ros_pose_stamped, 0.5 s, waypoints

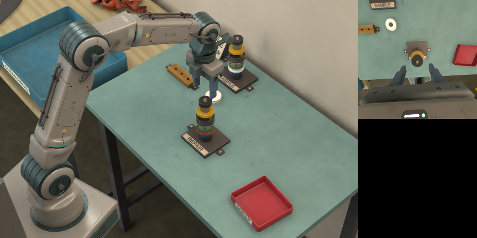R 535 -194 233, 0 -1 -100, -27 -96 1, 60. Camera -535 -871 1455, 55 40 -73, 55 -83 -4
pose: {position: {x: 0.5352, y: -0.1935, z: 0.2329}, orientation: {x: 0.991, y: -0.134, z: 0.000, w: 0.003}}
gripper: {position: 0.0603}

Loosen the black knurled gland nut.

pose: {position: {x: 0.5367, y: -0.1942, z: 0.1801}, orientation: {x: 0.991, y: -0.134, z: -0.001, w: 0.003}}
